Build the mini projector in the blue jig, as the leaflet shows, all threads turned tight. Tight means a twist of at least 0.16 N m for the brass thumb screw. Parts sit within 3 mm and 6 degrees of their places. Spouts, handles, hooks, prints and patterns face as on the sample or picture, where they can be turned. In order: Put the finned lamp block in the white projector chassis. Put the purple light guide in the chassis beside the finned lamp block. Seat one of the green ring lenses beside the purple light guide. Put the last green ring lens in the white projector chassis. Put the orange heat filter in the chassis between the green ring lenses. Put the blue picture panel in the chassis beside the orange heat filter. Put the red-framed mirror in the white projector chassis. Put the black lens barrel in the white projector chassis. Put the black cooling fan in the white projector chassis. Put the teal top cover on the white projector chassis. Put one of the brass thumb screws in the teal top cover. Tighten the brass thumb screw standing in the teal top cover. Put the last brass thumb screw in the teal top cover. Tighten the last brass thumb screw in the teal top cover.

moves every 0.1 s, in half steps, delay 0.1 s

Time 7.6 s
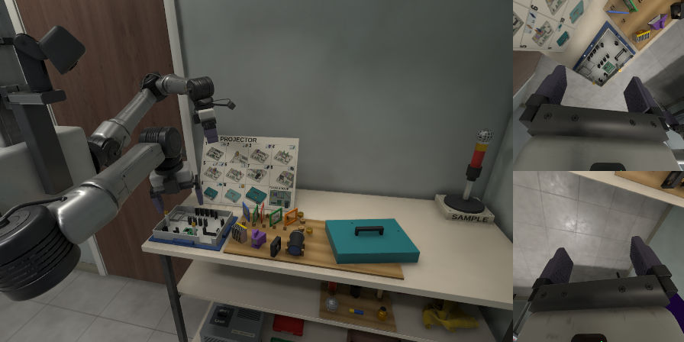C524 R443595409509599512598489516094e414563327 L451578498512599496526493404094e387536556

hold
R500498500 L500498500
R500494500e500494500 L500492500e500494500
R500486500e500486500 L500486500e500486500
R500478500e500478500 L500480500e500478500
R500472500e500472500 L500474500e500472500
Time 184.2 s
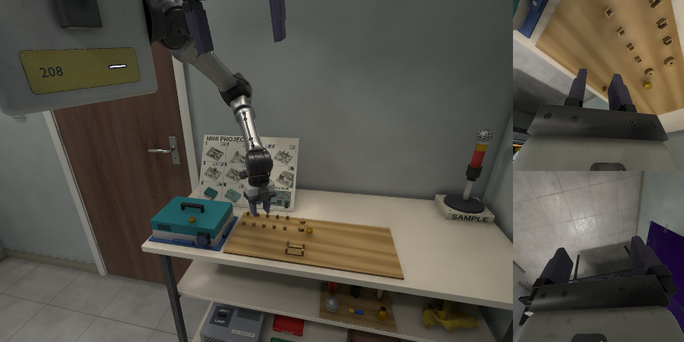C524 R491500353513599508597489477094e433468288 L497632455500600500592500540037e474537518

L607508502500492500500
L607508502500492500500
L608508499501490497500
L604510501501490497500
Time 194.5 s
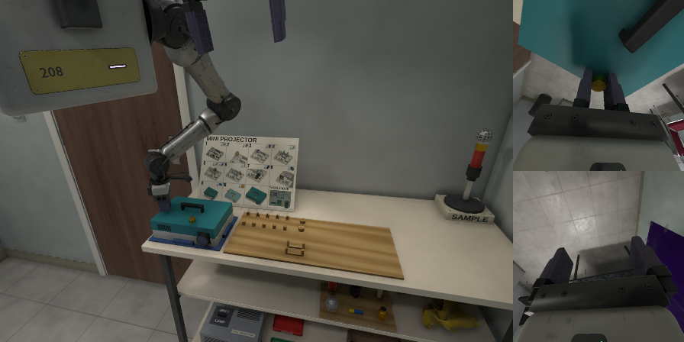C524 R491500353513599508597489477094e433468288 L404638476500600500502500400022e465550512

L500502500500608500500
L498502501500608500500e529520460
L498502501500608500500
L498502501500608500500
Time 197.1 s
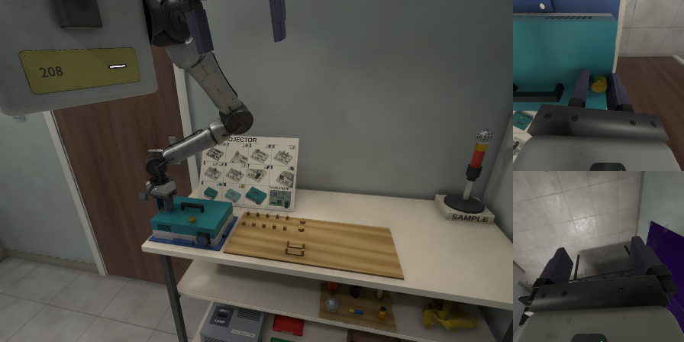C524 R491500353513599508597489477094e433468288 L404638476500600500405500530030e474556500

L501500502500398500500
L500500500500396500500
L500500500499394498500
L500500500499394498500
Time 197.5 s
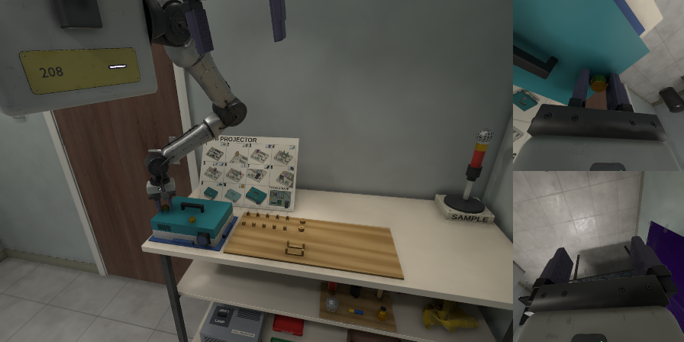C524 R491500353513599508597489477094e433468288 L404638476500600500411500455030e467551509

L500500500499396498500
L500500500498394501500
L500500500498394501500
L500500500500396500500
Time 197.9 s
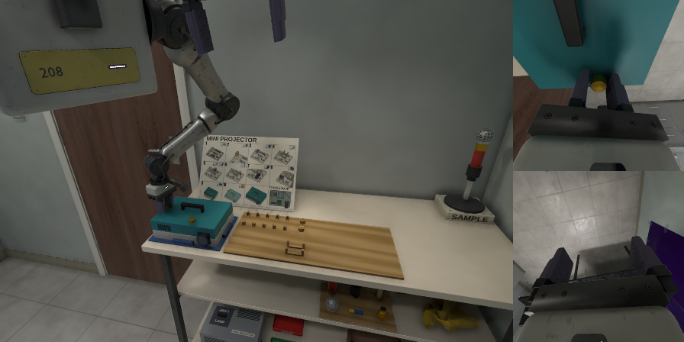C524 R491500353513599508597489477094e433468288 L404638476500600500469500405030e460547516

L500500500500394500500
L500500500499394498500e470484521
L501498502499396498500
L500500500500396500500
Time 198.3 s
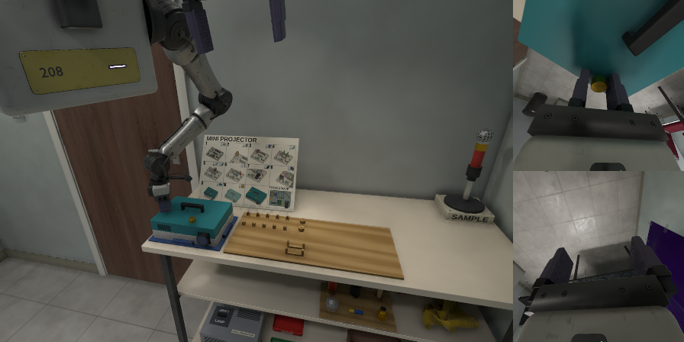C524 R491500353513599508597489477094e433468288 L405638476501600500545500411030e453544521

L498500501500394500500
L498500501500394500500
L498500501500396500500e463484515
L500500500500396500500
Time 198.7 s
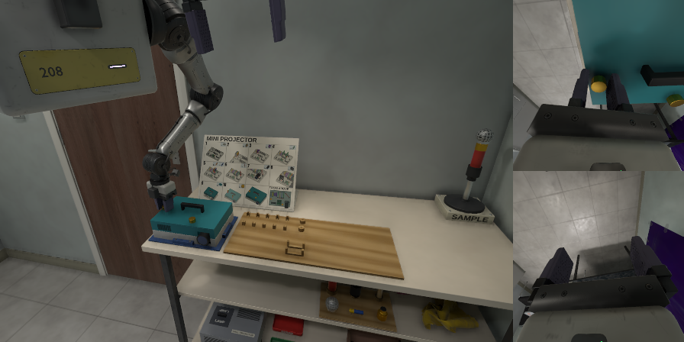C524 R491500353513599508597489477094e433468288 L404638477500600500592500460030e447541524

L501500497499394498500e460484514
L500500500499394498500
L500500500500396500500
L498498501498396501500
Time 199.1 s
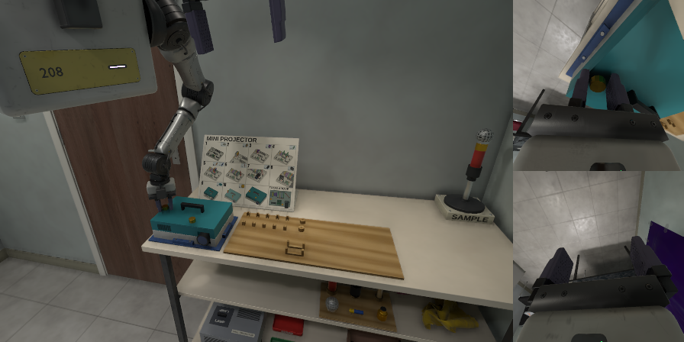C524 R491500353513599508597489477094e433468288 L404638476500600500589500545030e435536527

L500500500499394498500
L500500500500410500500e456484503
L500500500500452500500
hold
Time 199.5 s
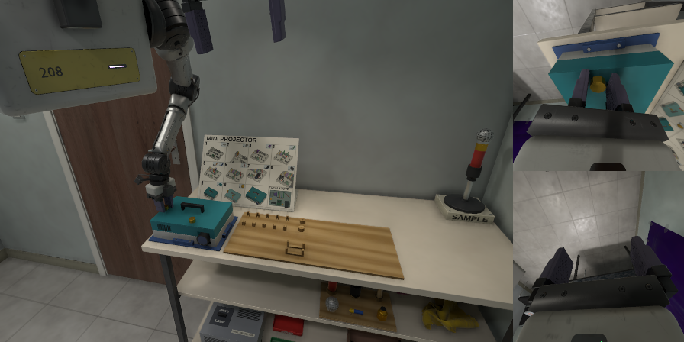C524 R491500353513599508597489477094e433468288 L405638476500600500548500588030e425532529

hold
hold
L500500500500500500488
hold
hold
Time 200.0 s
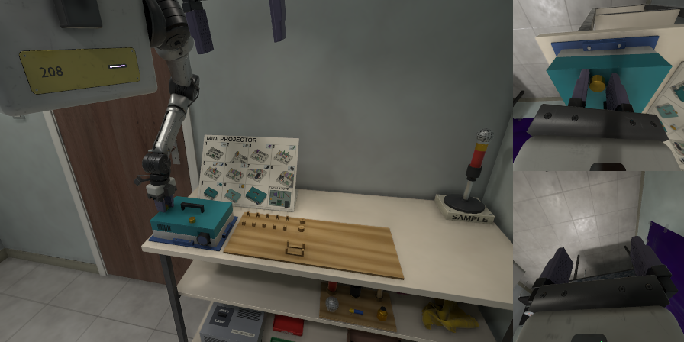C524 R491500353513599508597489477094e433468288 L404638477500600500547500588030e425532528

hold
hold
L501500502500500500493
L501500502500518500500
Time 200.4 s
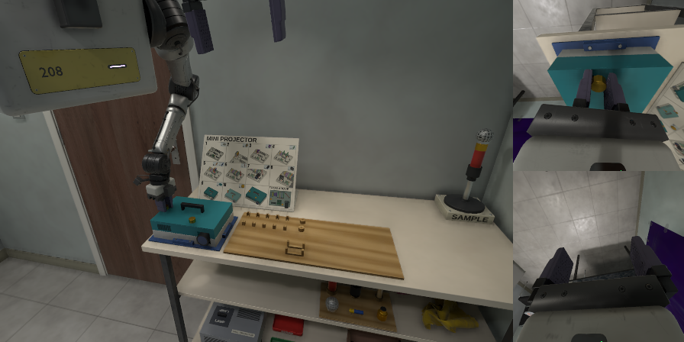C524 R491500353513599508597489477094e433468288 L404638476500600500547500588022e425532528

L501500502500558500500
L501500502500592500500
L501500502500606500500e569524489
L501500502500608500500
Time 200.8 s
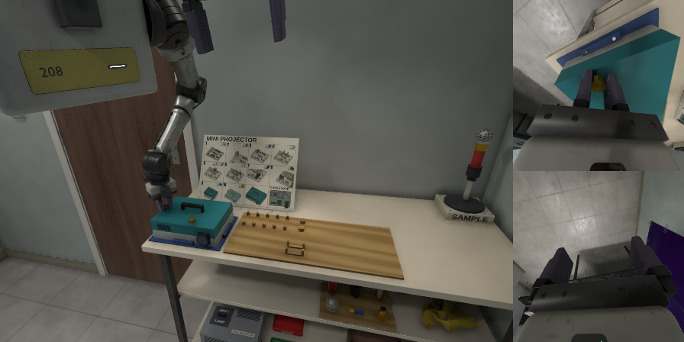C524 R491500353513599508597489477094e433468288 L404638476500600500588500548022e436536527

L501500502500608500500
L501500502500608500500
L501500502500608500500
L501500502500606500500
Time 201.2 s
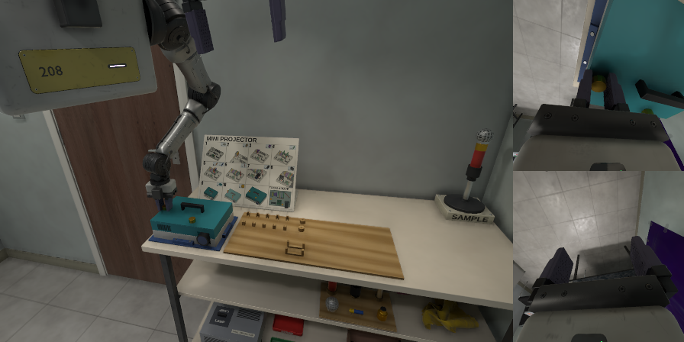C524 R491500353513599508597489477094e433468288 L404638476500600500595500470022e447540524

L501500502500606500500e545522477
L501500502500608500500
L501500502500608500500
L501500502500606500500
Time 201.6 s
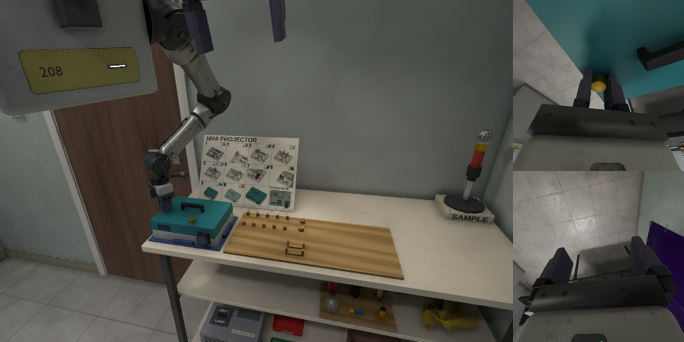C524 R491500353513599508597489477094e433468288 L404638476500600500554500416022e454544520

L501500502500608500500
L501500502500608500500
L501500502500608500500
L501500502500606500500e534520467
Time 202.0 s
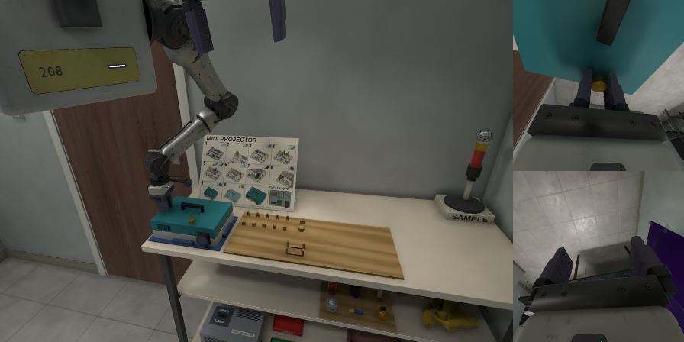C524 R491500353513599508597489477094e433468288 L404638476500600500477500403022e461547515

L501500502500606500500
L501500502500608500500
L501500502500608500500
L501500502500606500500
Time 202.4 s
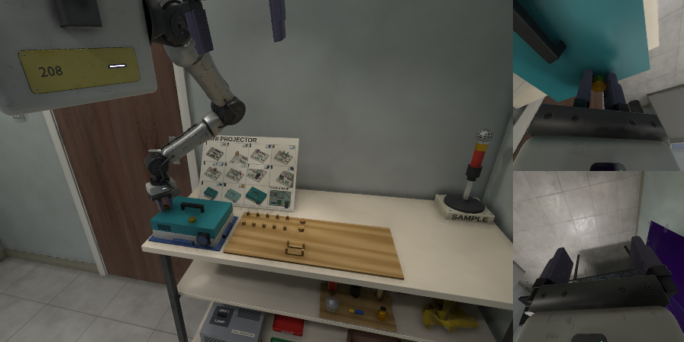C524 R491500353513599508597489477094e433468288 L404638476500600500414500449022e468551508

L501500502500606500500
L501500502500608500500
L501500502500608500500
L501500502500606500500e517516467
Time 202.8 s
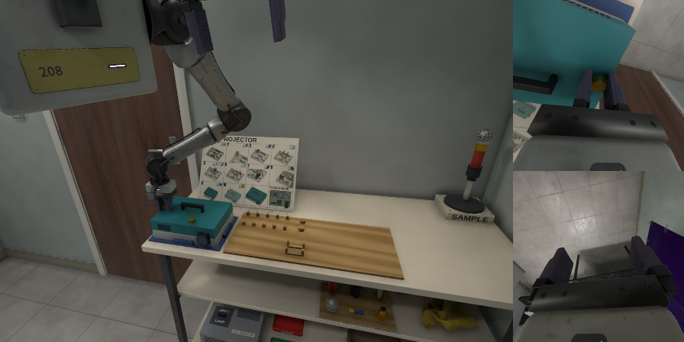C524 R491500353513599508597489477094e433468288 L404638476500600500406500535022e475556498

L501500502500608500500
L502500504500592500500
L502500504500550500500
hold
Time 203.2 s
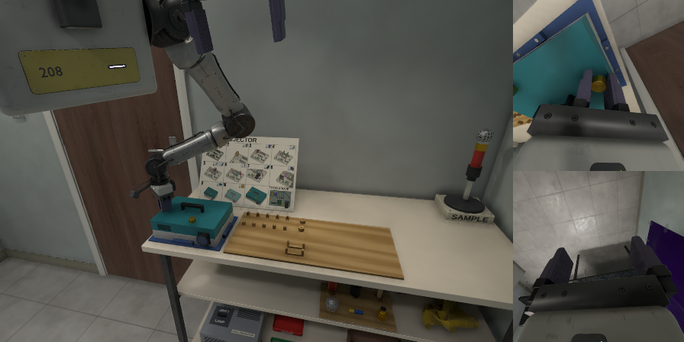C524 R491500352513599508597489477094e433468288 L404638476500600500444500583022e478559491

hold
L501500502500500500500
hold
hold
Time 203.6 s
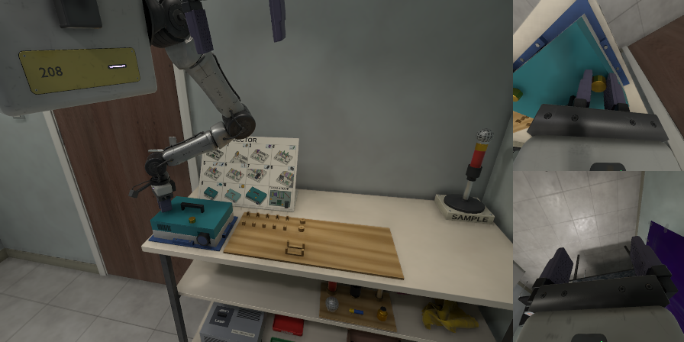C524 R491500353513599508597489477094e433468288 L404638476500600500446500584022e478559491

hold
L501500502500500500500
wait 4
L501500502500498500510
L501500502500498500508
hold
hold
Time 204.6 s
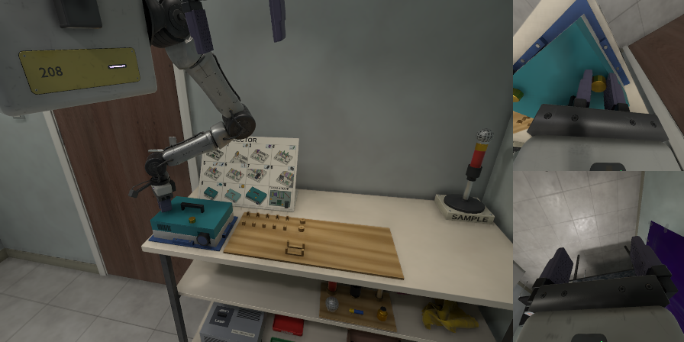C524 R491500353513599508597489477094e433468288 L404638476500600500446500584022e478560491

hold
hold
L498500496500478500500
L499500498500438500500
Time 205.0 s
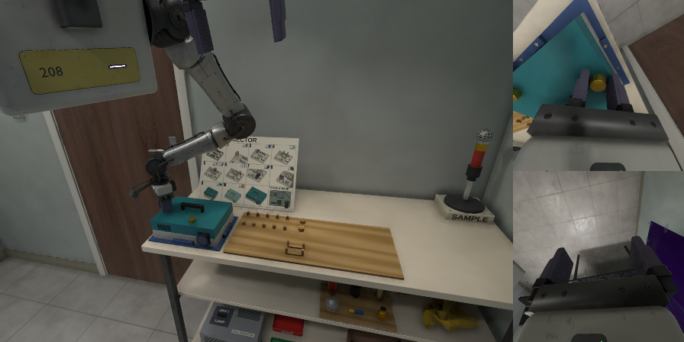C524 R491500353513599508597489477094e433468288 L405638476500600500441500581030e478559492

L498500501500408500500
L499500503500398500500
L500500500499398498500
L502498499499398498500
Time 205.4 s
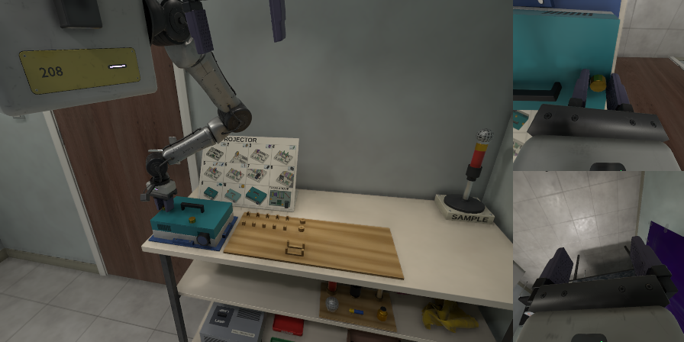C524 R491500353513599508597489477094e433468288 L404638477500600501405500531030e474556499

L499500498498398501500
L500500500498398501500
L500500500500398500500
L500500500500398500500
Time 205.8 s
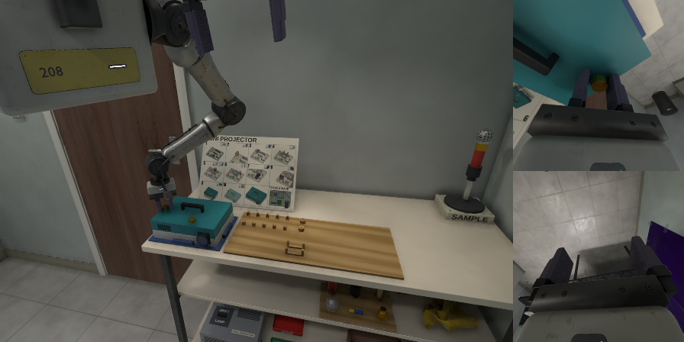C524 R491500353513599508597489477094e433468288 L405638476500600500414500449030e467551510

L500500500499398498500
L498500501499398498500e473486524
L498500501500398500500
L502500499500398500500
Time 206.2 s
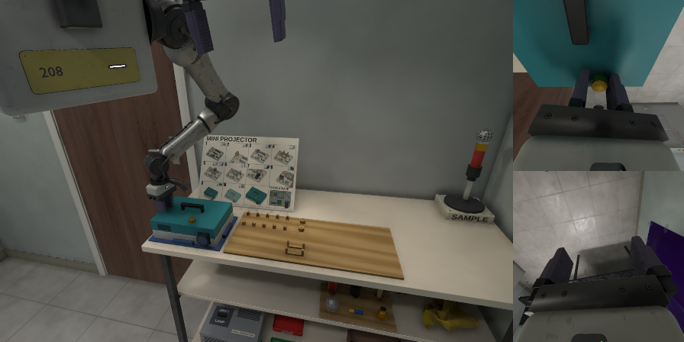C524 R491500353513599508597489477094e433468288 L404638476500600500465500406030e462548514

L500498500500398500500
L500498500499398498500
L500500500499398498500
L500500500498398501500
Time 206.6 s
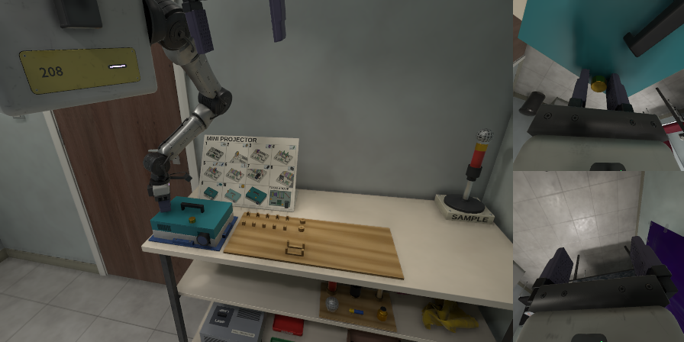C524 R491500353513599508597489477094e433468288 L405638476501600500539500408030e455544520

L498500501498398501500
L499500498500398500500
L499500498500398500500e460486514
L500500500500398500500
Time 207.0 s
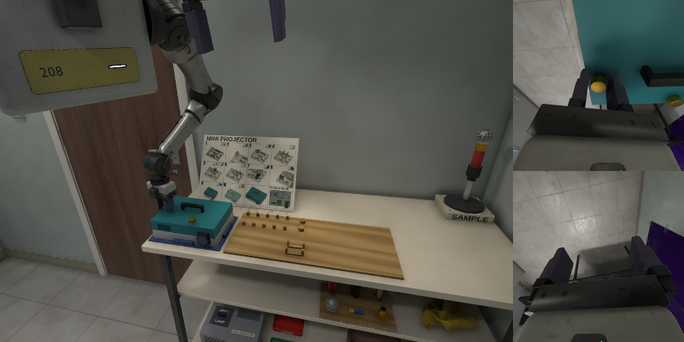C524 R491500353513599508597489477094e433468288 L404638476500600500592500460030e446540524

L501500502500418500500
L498500501500458500500
hold
hold
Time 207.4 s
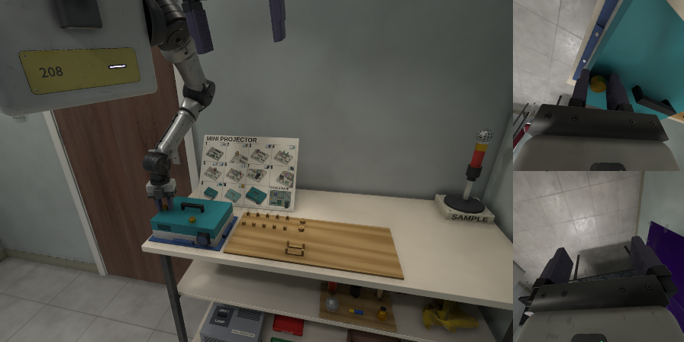C524 R491500353513599508597489477094e433468288 L405638476500600500600500507030e439537527

hold
L500500500500500500488
hold
hold
hold
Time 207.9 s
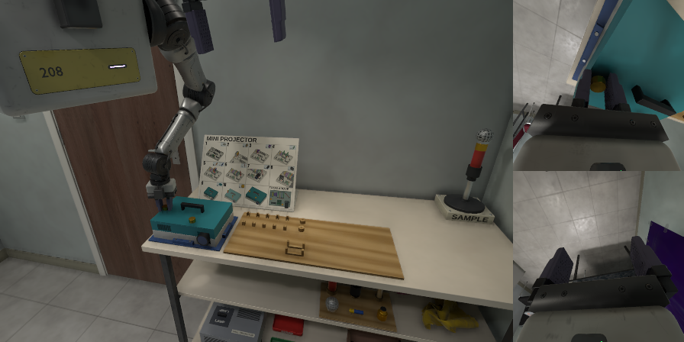C524 R491500353513599508597489477094e433468288 L404638476500600500600500507023e439537527

L500500500500500500493
hold
L500500500500520500500
L500500500500564500500
L500500500500598500500
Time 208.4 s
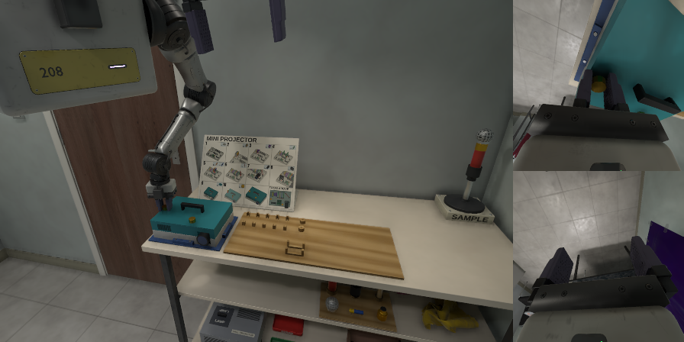C524 R491500353513599508597489477094e433468288 L404638476500600500600500495022e440538526

L500500500500608500500
L500500500500608500500
L500500500500610500500
L500500500500610500500e544522476
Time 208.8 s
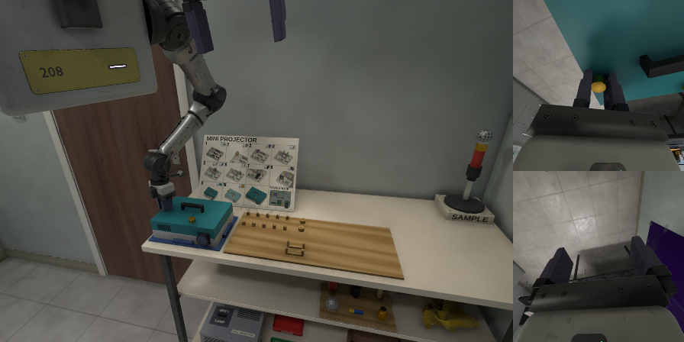C524 R491500353513599508597489477094e433468288 L405638476500600500558500418022e452543522

L498500501500610500500
L498500501500610500500
L498500501500610500500
L499500503500610500500
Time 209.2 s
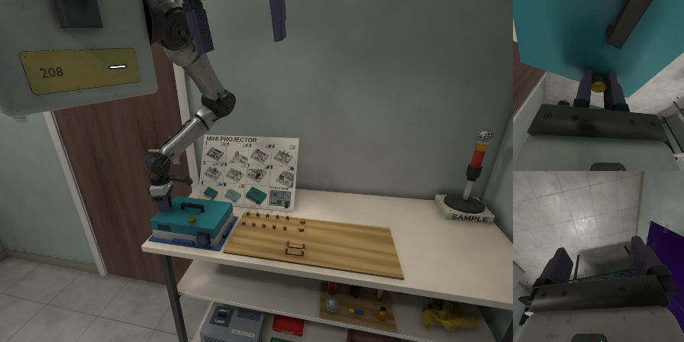C524 R491500353513599508597489477094e433468288 L405638476500600500480500402022e460547516

L499500503500610500500
L499500503500610500500e534520467
L499500503500610500500
L500500504500610500500
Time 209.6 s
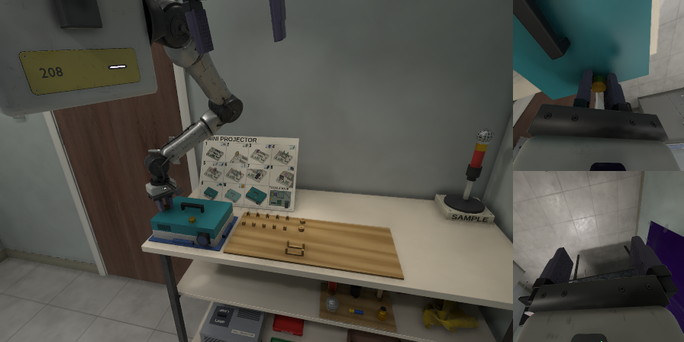C524 R491500352513599508597489477094e433468288 L405638476500600500420500440022e465550511

L500500504500610500500
L500500504500610500500
L500500504500610500500
L502500504500610500500e529522449
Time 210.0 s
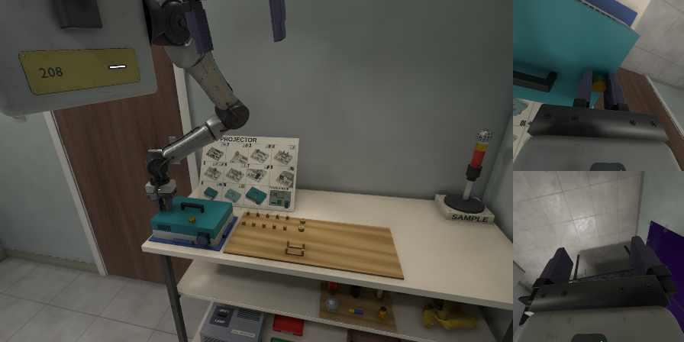C524 R491500352513599508597489477094e433468288 L404638476500600500401500517022e471554504

L502500504500610500500
L502500504500590500500
L502500504500546500500
hold
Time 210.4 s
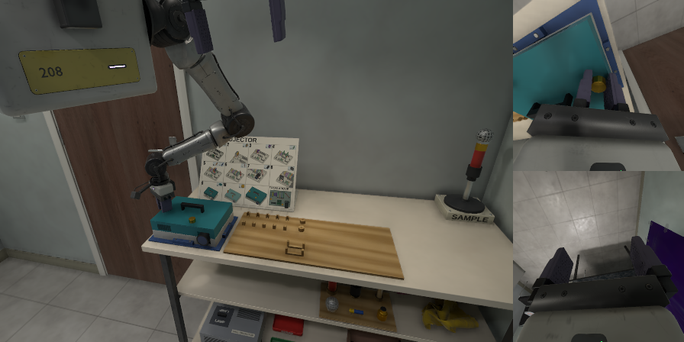C524 R491500352513599508597489477094e433468288 L404638476500600500437500578022e477559492

hold
L501500502500500500500
hold
hold
hold
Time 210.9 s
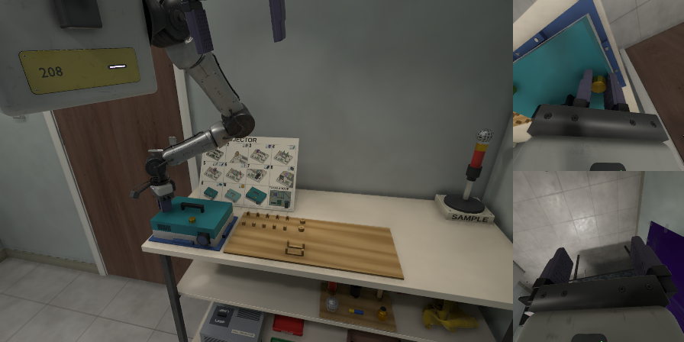C524 R491500353513599508597489477094e433468288 L404638476500600500438500579022e477559492

L501500502500500500500
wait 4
L501500502500498500510
L501500502500498500508
hold
hold
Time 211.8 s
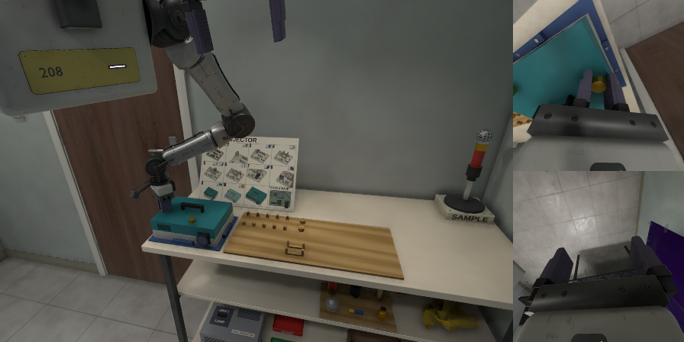C524 R491500353513599508597489477094e433468288 L404638476500600500439500579023e477559492

hold
hold
L499500498500474500500
L500500500500434500500
